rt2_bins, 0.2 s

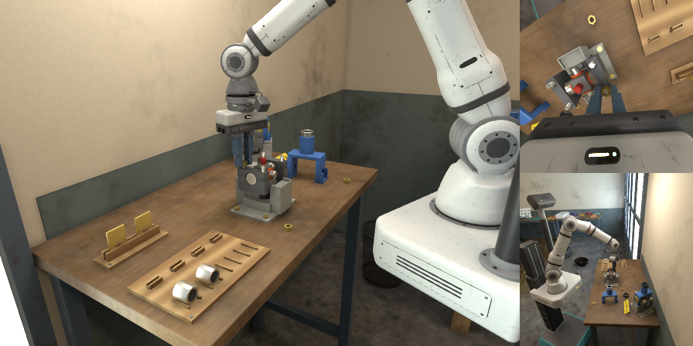R 427 346 135, 0 0 -100, -4 100 0, 16. Base. Camera -253 770 407, 77 -53 -36, -57 -82 -2

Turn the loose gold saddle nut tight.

0 128 127 127 128 128 95 255 128 128 128
